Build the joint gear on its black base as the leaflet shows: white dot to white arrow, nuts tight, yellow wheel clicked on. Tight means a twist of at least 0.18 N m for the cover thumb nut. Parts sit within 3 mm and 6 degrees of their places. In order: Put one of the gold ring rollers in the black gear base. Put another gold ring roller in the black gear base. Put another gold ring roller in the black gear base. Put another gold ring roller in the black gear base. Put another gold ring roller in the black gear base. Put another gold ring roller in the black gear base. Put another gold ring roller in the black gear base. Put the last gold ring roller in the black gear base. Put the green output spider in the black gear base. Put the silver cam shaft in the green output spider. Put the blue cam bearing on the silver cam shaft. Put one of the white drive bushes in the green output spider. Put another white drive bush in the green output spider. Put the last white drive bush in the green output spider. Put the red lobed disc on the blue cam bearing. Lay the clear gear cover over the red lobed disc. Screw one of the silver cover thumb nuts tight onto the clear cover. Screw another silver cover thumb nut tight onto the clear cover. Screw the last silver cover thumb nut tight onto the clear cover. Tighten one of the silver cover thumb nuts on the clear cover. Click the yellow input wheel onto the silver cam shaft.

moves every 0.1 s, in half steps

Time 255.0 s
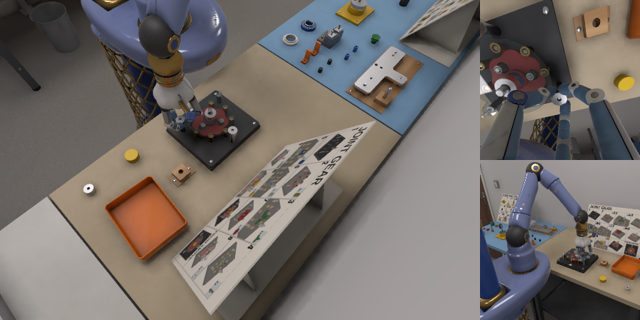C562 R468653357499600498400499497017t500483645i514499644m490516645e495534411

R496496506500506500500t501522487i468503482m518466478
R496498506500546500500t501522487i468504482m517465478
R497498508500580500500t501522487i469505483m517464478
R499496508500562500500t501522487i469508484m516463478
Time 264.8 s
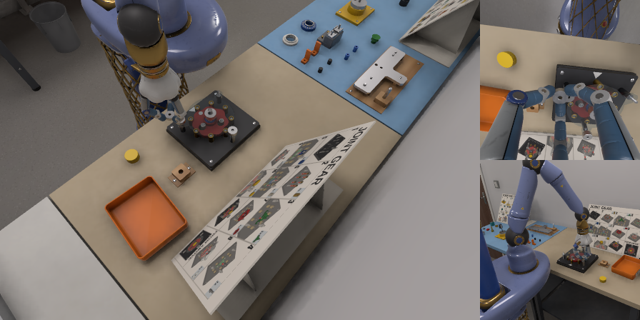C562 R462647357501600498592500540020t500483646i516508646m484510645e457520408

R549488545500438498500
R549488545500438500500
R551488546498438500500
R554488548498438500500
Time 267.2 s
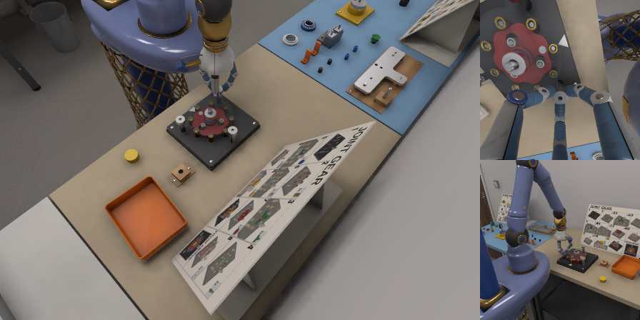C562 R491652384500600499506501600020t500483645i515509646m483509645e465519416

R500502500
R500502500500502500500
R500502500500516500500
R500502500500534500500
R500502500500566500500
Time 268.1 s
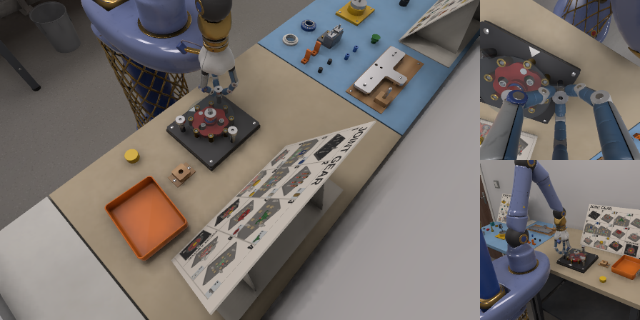C562 R491652384500600499578501563020t500483645i516508646m484510645e468519418

R500502498500608500500
R500502498500610500500i482492490m515489491
R500502498498610500500
R500502498498608500500
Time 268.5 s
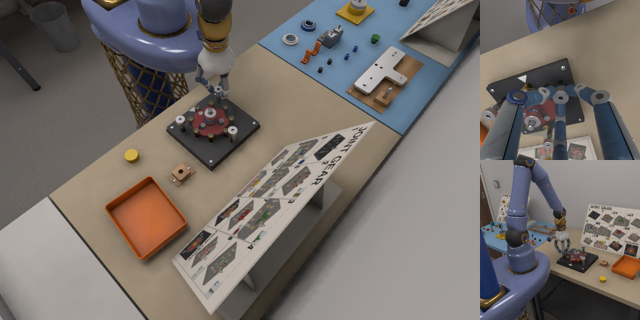C562 R491652384499600500600500498020t500483645i516509646m484510645e470519420

R500502498498608498500
R500502496498608498500
R500502496500608500500
R500502496500608500500
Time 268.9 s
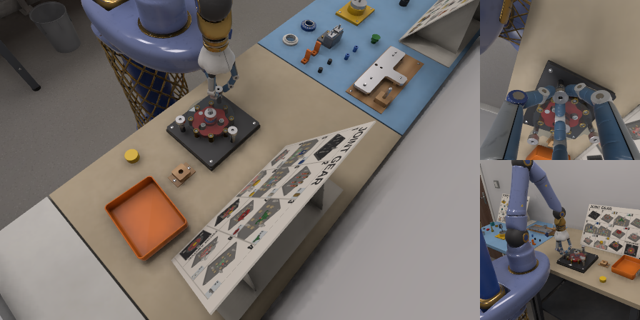C562 R492652384500600499569499428020t500483645i516509646m484509645e473520422

R498500496498610500500
R498500496498608500500e523504516
R498502496498608500500
R498502496498608500500
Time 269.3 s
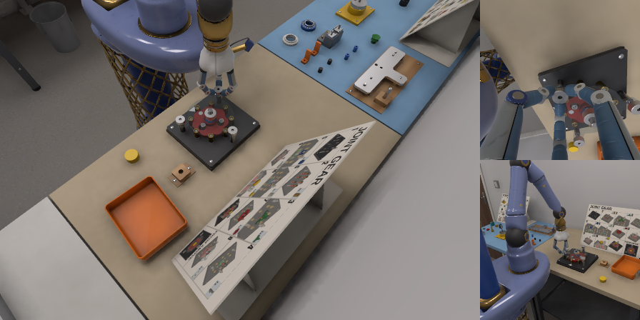C562 R492652384500600499488499401020t500482646i516508646m484509645e478520425

R498500496498610498500m514491493
R498500496498610498500
R496500498498608500500
R496500498498608500500i484493492m516492492
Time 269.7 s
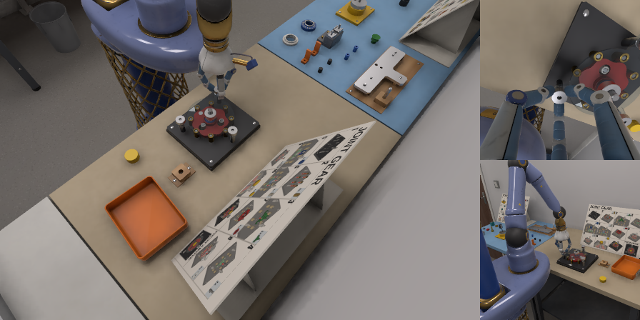C562 R492652384500600499421499439020t500482646i515508645m483508645e482522428

R496502498498610500500
R496502498500608500500e540516525
R498500498500608500500
R498500498498608500500
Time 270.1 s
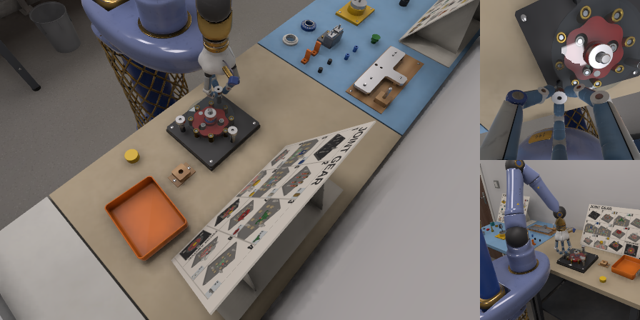C562 R492652384500600499401500513020t500482646i514508645m483508646e489525433

R498500498498602500500
R498500498498564500500i485491492m517492491
R498500498500526500500
hold
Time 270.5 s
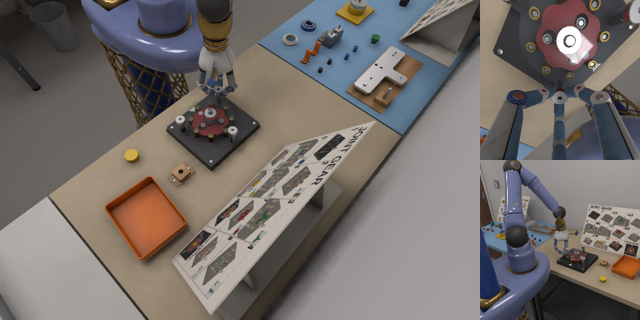C562 R492652384499600499418500557020t500483646i514509646m483508646e494527437

hold
Rt500511495i489493494m514494494
Rt500504498i496497498m505498498
R498500500500496500500t500499500i501500500m499500500
R498500500500484500500t500499500i501501500m499500500
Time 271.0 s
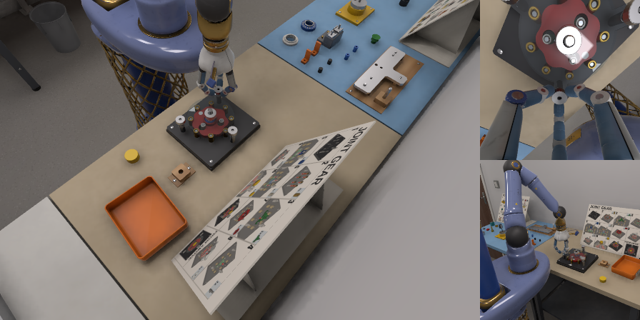C562 R491652384499600499417500556023t500481646i515509646m481509646e494527437

R498500500500448500500t500498500i502501500m499501500
R500500500500412500500t500498500i502501500m499502500
R500500500500394500500t500496500i504502500m497503500
R500500500502392502500
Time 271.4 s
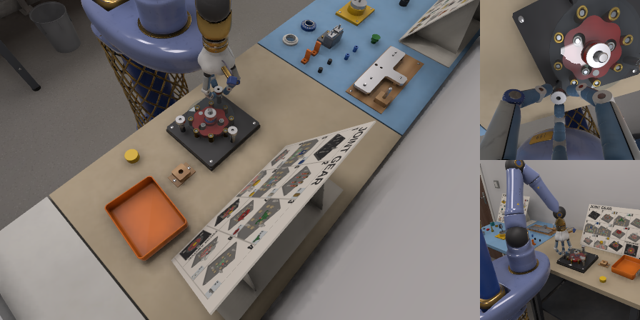C562 R491652384500600498400500495029t500477646i518511646m479511646e488524433

R500498500502390502500m499500500
R500498500502390500500t500499500i503501500m500501500
R500500500502392500500t500499500
R500500500500392500500
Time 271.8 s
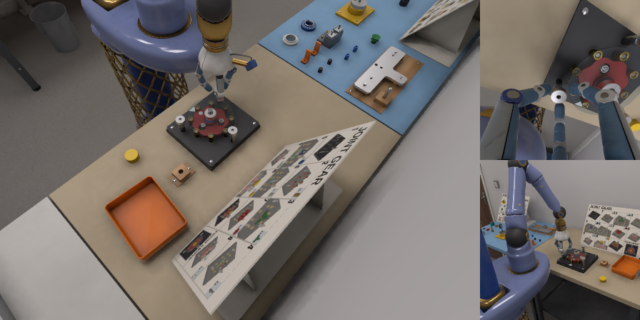C562 R491652384499600499434499425033t500476646i521512646m478512646e482522428

R500500500500390500500t500499500
R498498500502390500500
R500498500502392500500
R500500500502392500500
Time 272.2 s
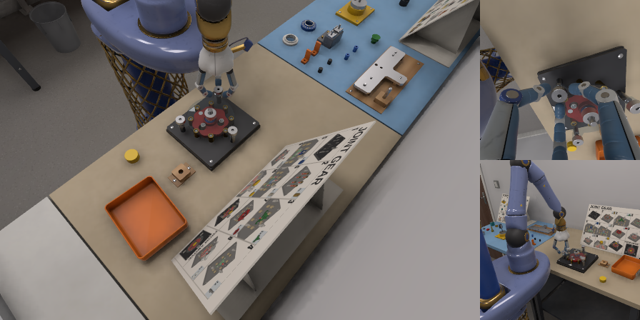C562 R491652384500600499509499400034t500475646i521512646m478512646e476520424

R500500500502392502500
R500500500502392502500i501501500
R500500500502392500500
R500500500502390500500
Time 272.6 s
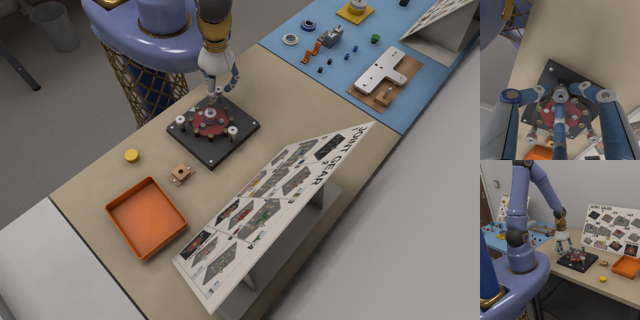C562 R491652384500600499578500438035t500475646i522513646m478512646e473520421

R500500500500390500500
R500500500500390500500
R500500500502390500500e494498494
R500498500502392502500
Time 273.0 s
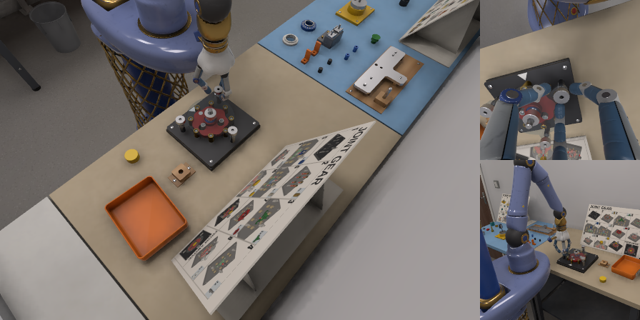C562 R491652384500600499599500514035t500475646i522513646m478512646e470519419

R502500500500392502500
R500500500500390500500
R500500500502390500500
R500498500502398500500
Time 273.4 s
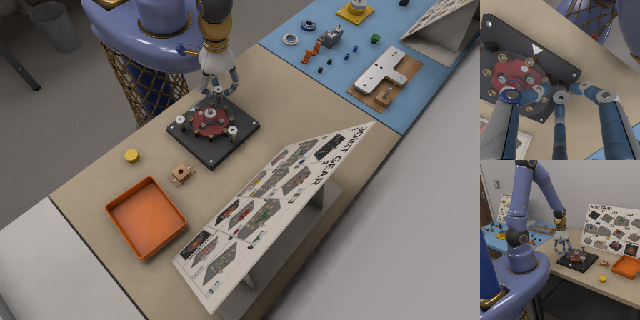C562 R491652384499600499558501581035t500475646i522513646m478512646e468519417

R500500500500436500500
hold
hold
R500498500500500500500
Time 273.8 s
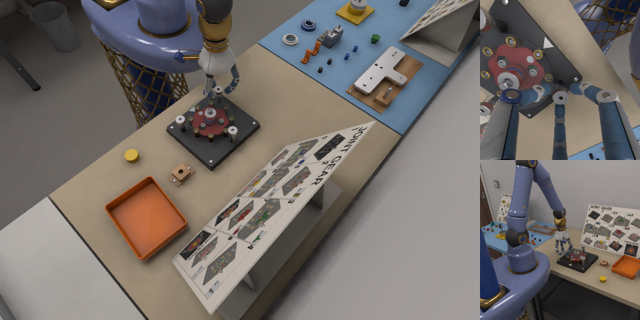C562 R491652384499600499542501591035t500475646i522513646m478512646e467519417

hold
R500500500
R500500500500502500500t500502500i499499500m502499500
R500500500500504500500t500504500i494496500m504498500
R500498502500506500500i497498500m504498500
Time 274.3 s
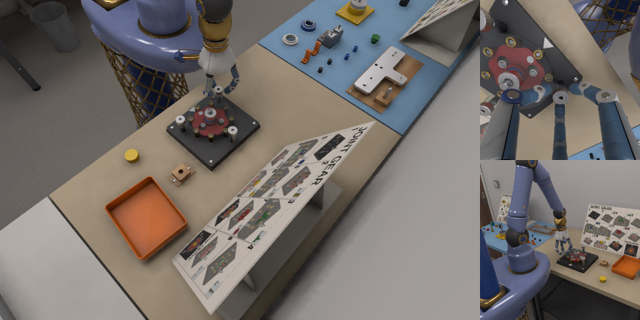C562 R491652384499600499542501591033t500476646i522513646m479512646e466519417

R500498502500506500500t500504500i497498500m504498500
R498498500500508500500t500504500i497498500m504498500
R498500500500512500500t500504500
R498500500500522500500t500499500i499500500m502499499
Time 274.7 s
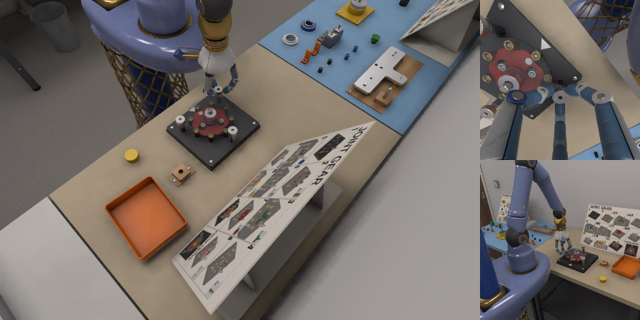C562 R491652384499600499549501587023t500481646i517510646m482510647e466519417

R500500500500556500500t500503498i495498497m507496496
R500500500500590500500t500506497i491495495m511493494
R500500500498604500500
R498498500498608500500t500507497i491495496m510492495
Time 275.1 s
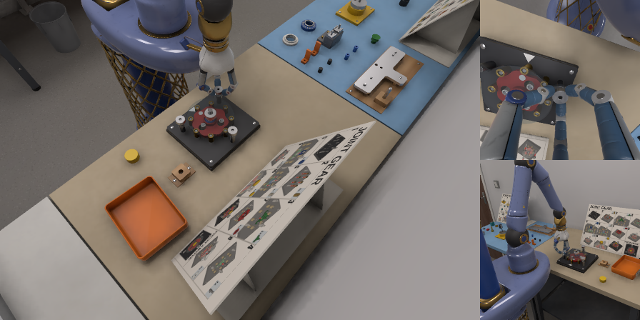C562 R491652384499600499588501548021t500482645i516509645m484511646e468519418

R498498500500608498500t500508497i489495495m512491494
R498498500500610498500t500509496i488494494m513490493
R498498498498608500500t500510495i486493492m515489491
R498498498498608500500
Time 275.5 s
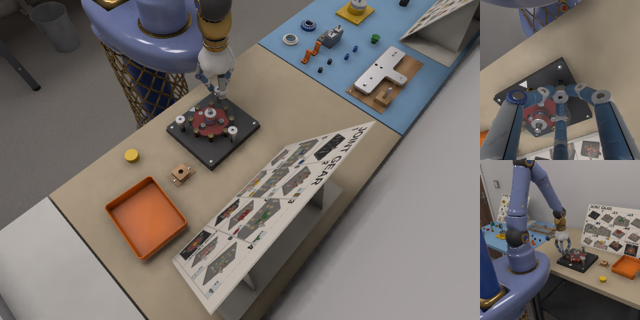C562 R491652384500600499598500480020t500483645i516509645m485511646e471519420

R498498498500608500500m514489492
R498498498500610500500m513489492
R498498500498610500500
R498498500498608500500i484494492e519502517
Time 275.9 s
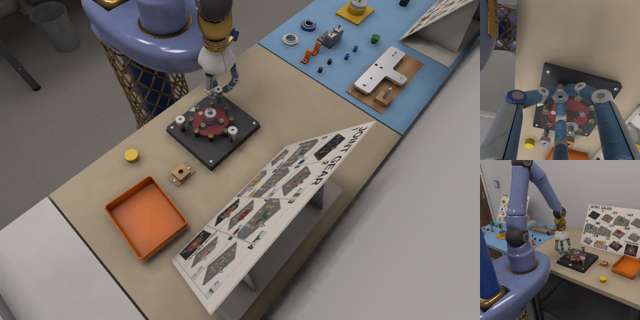C562 R492652384500600499545499411020t500482645i517508645m486511646e474520423

R498498498498608498500
R498498498498608498500
R496498498500608500500
R498498500500608500500i484495493
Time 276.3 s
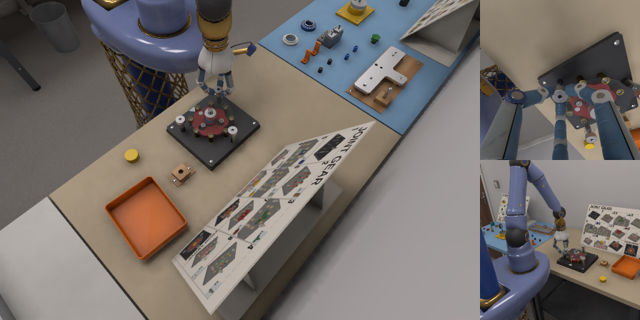C562 R492652384500600499467499405020t500482645i517508645m486510646e478520425

R498498500498608500500
R496498500498608500500e528508522
R498498500498608500500
R498498500498610500500
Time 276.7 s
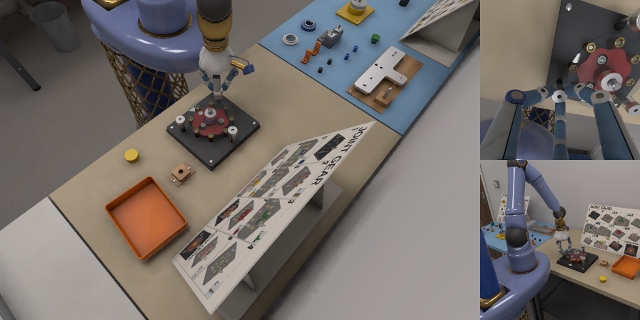C562 R492652384500600499410499457020t500481646i516508645m485509646e483522430

R498498500498610500500
R498498500500608500500
R498498498498608498500
R498498498498600500500t500512495i487495493
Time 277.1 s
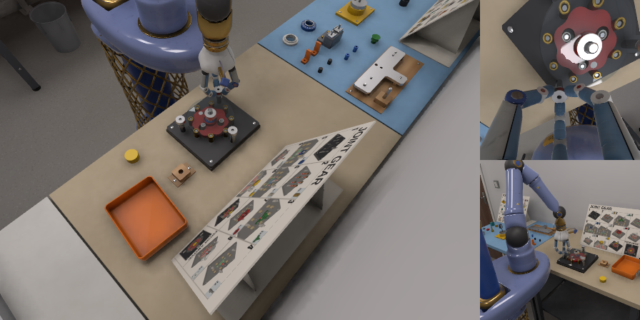C562 R491652384500600499407500536020t500481646i514508645m484509646e490525434

R498498500500564500500
R498498500500524500500
R498498500
Rt500510495i490495494m514493493
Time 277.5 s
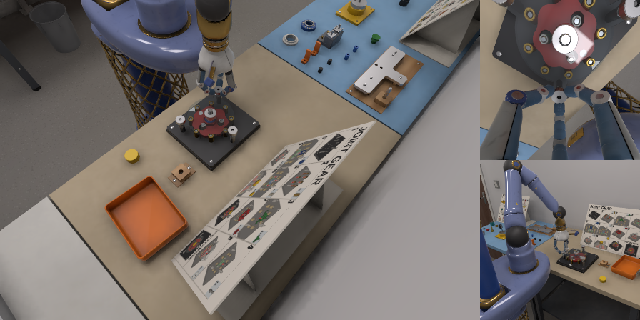C562 R491652384500600499421500561020t500481646i514508645m484509646e493527436

Rt500508497i492496496m511494495
R498498498500500500500t500503499i497499499m504498499
Rt500499500i500501500m499500500
R498498500500496500500t500499500i501501500
R500500500500484500500t500498500i502501500m499501499
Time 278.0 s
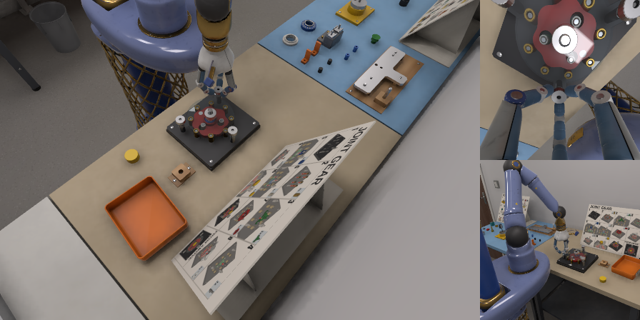C562 R491652384500600499420500560024t500479646i515509646m481509647e493526436

R500500500500446500500t500498500i502501500m499501500
R500500500500410502500t500497500i503502500m497502500
R498500500500392502500i503502500m497502500
R500500500502390500500i503501501
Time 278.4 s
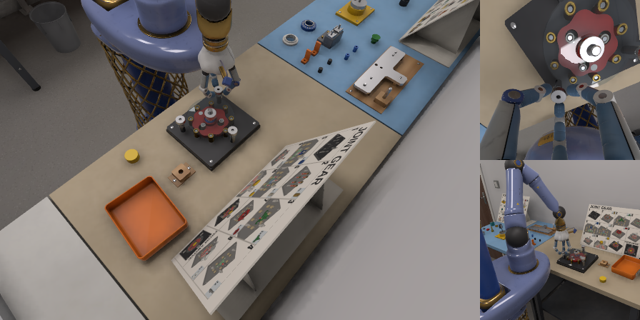C562 R491652384499600498402500519029t500477646i518511645m480511647e487524433

R500498500502390500500t500499500i503501501
R500498500502388500500t500499500m499501500
R500498502502390500500t500499500i502501500
R500500500500390500500t500499500
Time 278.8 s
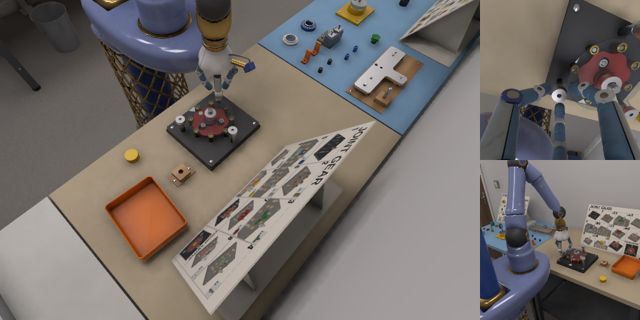C562 R491652384500600499419499441033t500475646i521512646m478512647e480521428

R500500500500390500500i501501500
R500500500502390502500
R500498500502390502500
R500500500502390500500
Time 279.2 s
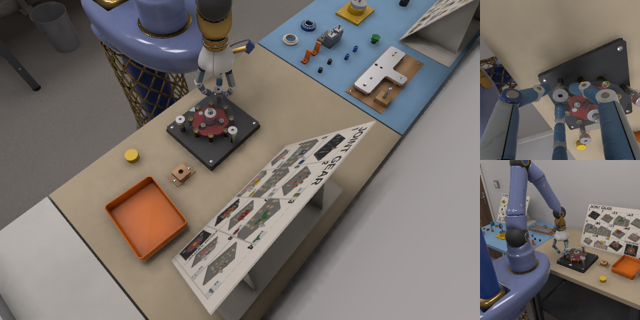C562 R491652384500600499498499400035t500475646i522513646m478512647e476520424

R500500500502388500500
R500500500502390500500
R500500500500390500500e489498493
R500500500500390500500
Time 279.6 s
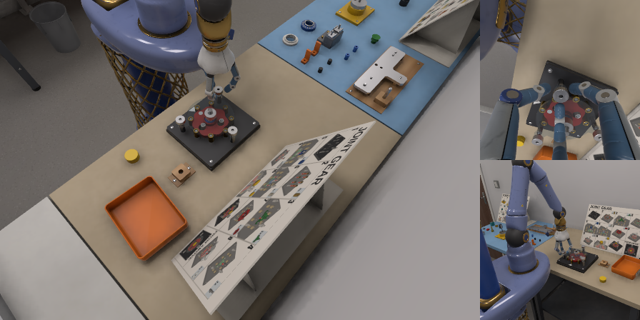C562 R491652384500600499572499430035t500475646i522513646m478512647e472519422

R500498500502388502500
R500498500502390502500
R500500500502390500500
R500500500500390500500
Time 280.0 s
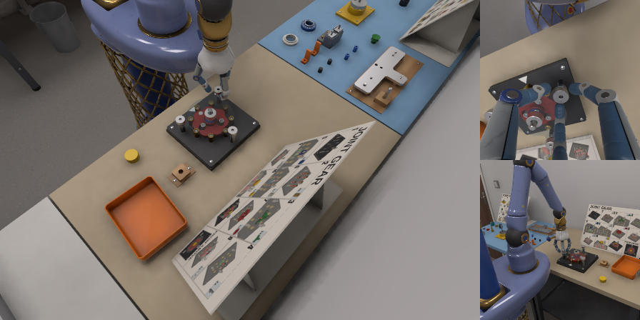C562 R491652384499600499600501495035t500475646i522513646m478512647e470519419

R500500500500390500500
R500500500502390500500
R500500500502390500500
R500500500500396500500
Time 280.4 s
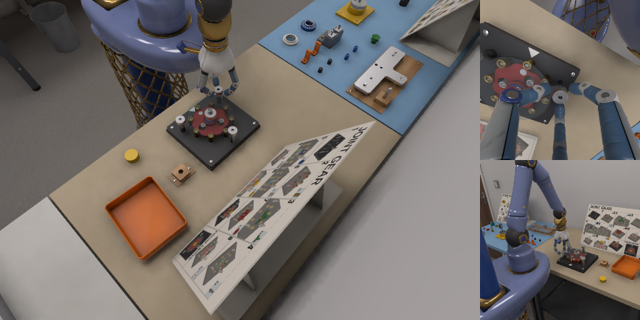C562 R491652384499600499565501576035t500475646i522513646m478512647e467519417

R500498500500434500500
R500498500500476500500
hold
hold
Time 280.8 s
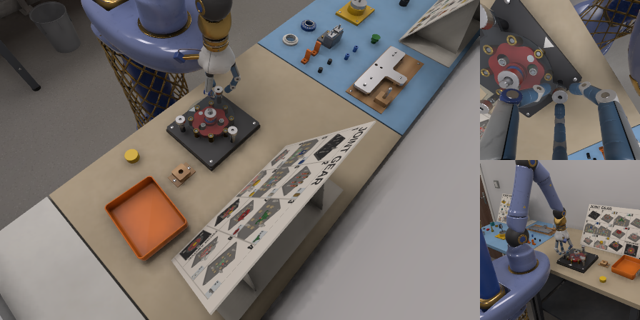C562 R491652384499600499540501592035t500475646i522513646m478512647e466519416

R500500500500504500500t500505500i496498500m505498500
R500500500500506500500
R500500500500508500500t500505500i496498500
R500500500500508500500t500505500i496497500m504497500
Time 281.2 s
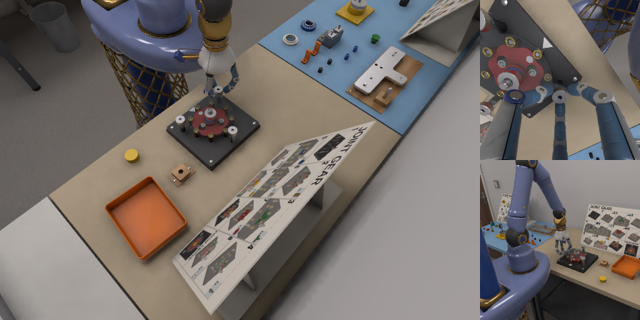C562 R491652384499600499543501590026t500480646i518511646m481511647e466519416

R500502500500512500500t500501500i500499500m501499500
R500502500500522500500t500503498i496497498m505497497
R498500500500556500500t500506497i492496496m510495495
R498500500500590500500m509495495
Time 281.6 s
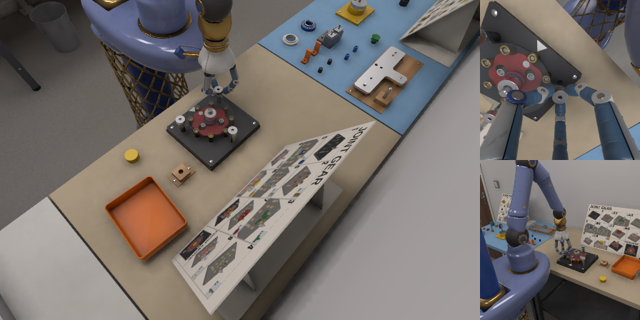C562 R491652384499600499562501579022t500482646i516509646m483511646e467519417

R500498500498604500500t500506497i491496496m509493495
R500498500498608500500t500507497i490496495m511491494
R498498500500608500500t500508496i488495494m512490493e517502515
R498498500500608500500t500509496i486494493m513489493
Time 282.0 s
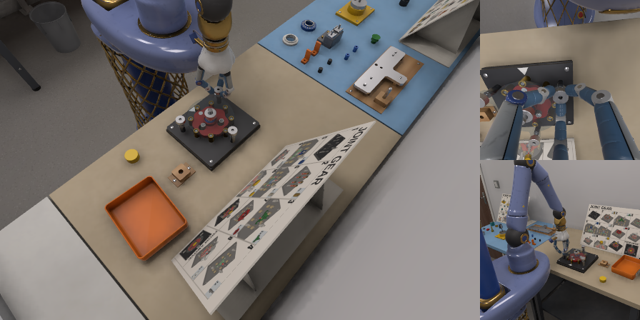C562 R491652384499600499599501512020t500483645i516509646m484511646e470519419

R500498500498608500500m514489492
R498498498498608500500t500509496
R498498498498608498500i485494493m513489492
R498498498498610498500i485494492
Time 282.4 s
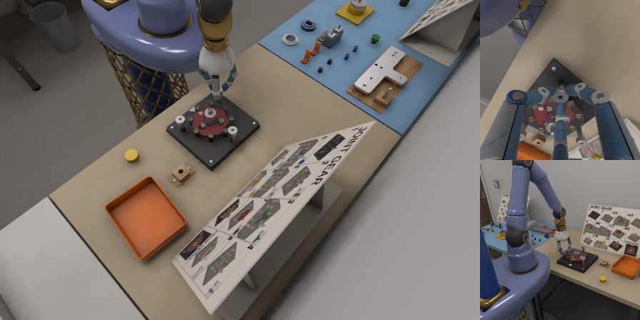C562 R491652384500600499578500437020t500483645i516508646m485510646e473520422

R498498498500610500500
R498498498500608500500
R498498498498608500500
R498498500498608500500
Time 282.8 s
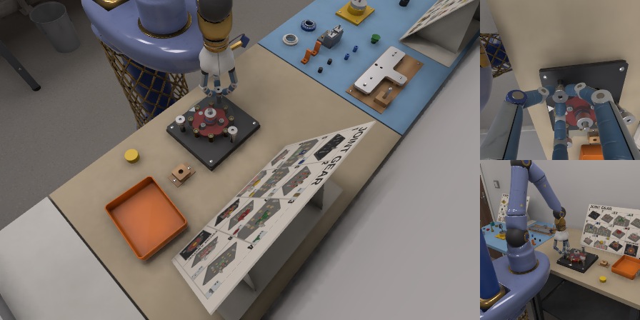C562 R492652384500600499509499400020t500482646i516508645m485510646e476520424

R498498498498608500500
R496498498498608498500
R496498500498610498500t500511495i485496493m511490493e526506520
R496498500498610500500
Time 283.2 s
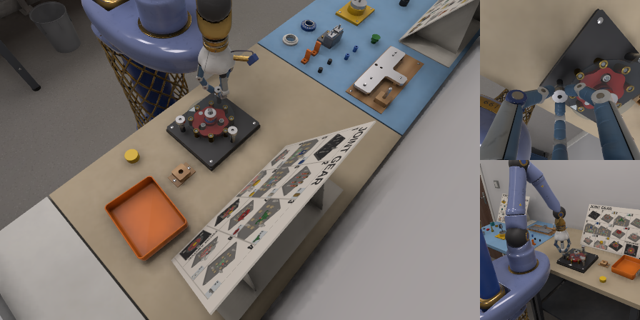C562 R492652384500600499443499418020t500482646i516508645m485509646e480521427

R498498500498608500500
R498498498500608500500
R496498498500608500500
R498498500498608500500
